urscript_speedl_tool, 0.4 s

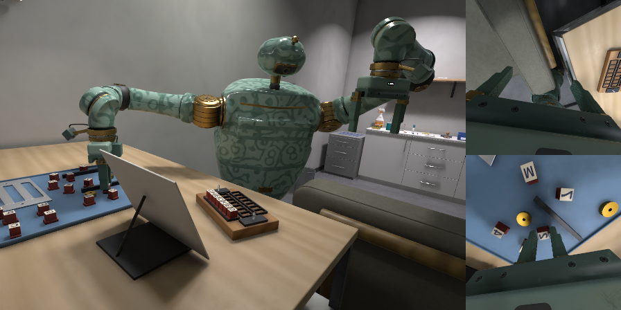R -330 268 668, 1 100 1, -23 -1 97, 25. L 358 69 645, 0 100 0, -98 0 -19, 110. Base. Camera 301, 2 24 97, 100 -6 0

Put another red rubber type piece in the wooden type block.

speedl(in_tool([0.000, 0.001, 0.003, 0.00, 0.02, -0.02]), a=5) # right
rq_move(226) # right
speedl(in_tool([0.000, 0.000, 0.000, 0.00, 0.00, 0.00]), a=5) # left
rq_move(0) # left
set_base([0.000, 0.000, 0.000])
